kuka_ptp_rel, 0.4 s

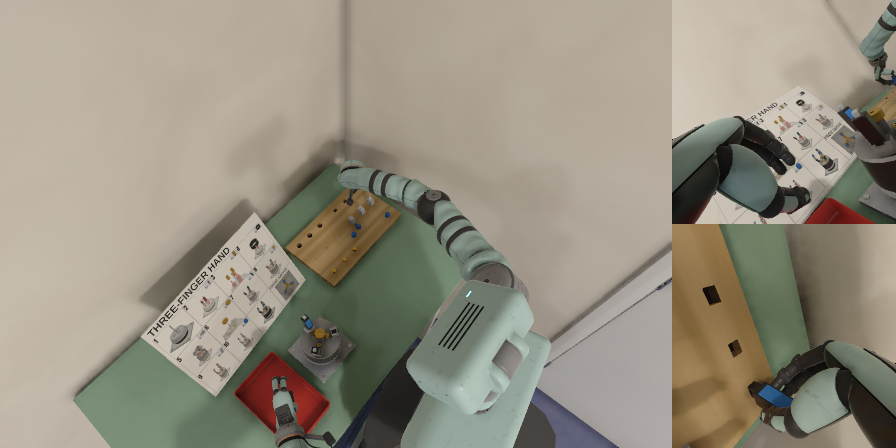R joints 59 54 -61 42 69 -63 24, 589 -550 853, -29 -46 -84, 96 -13 -26, 15, tips 13 26 104, 19 54 105, 5 51 105. L joints 44 79 -79 141 -25 -45 126, 374 129 960, 38 -48 -79, -73 36 -58, 24, tips 13 -21 104, 18 -58 105, 4 -58 105. Torso joints 282. Base. Camera 130 259 2086, 30 -44 -85, -84 -54 -1

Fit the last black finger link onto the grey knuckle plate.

R: PTP_REL {A1 -0.18, A2 5.78, A3 0.99, A4 12.43, A5 1.40, A6 -7.98, A7 7.54}
R: GRIP(0.2)
L: GRIP(24.1)
